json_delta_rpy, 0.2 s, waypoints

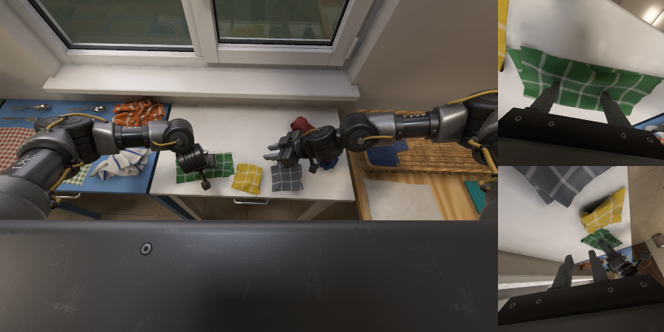R 456 -70 929, 28 63 -72, -92 40 0, 30. L 460 175 818, 34 4 -94, -13 99 0, 76. Base. Head 0 64. Camera 112 0 1536, 43 0 -90, 0 -100 0

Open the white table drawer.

{"right": {"position": {"x": 0.0, "y": -0.2, "z": -0.1}}, "left": {"position": {"x": 0.3, "y": 0.4, "z": -0.4}, "rotation": {"roll": -0.1, "pitch": 0.0, "yaw": 0.0}}}
